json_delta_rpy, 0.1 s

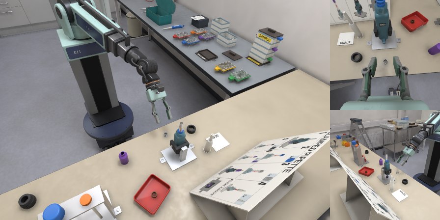R 717 152 98, 74 -4 -67, -5 -100 0, 44. Base. Camera 1156 -105 681, -59 35 -72, 49 87 3

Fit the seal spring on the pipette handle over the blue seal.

{"arm": {"position": {"x": -3.9, "y": -0.1, "z": -6.2}}}
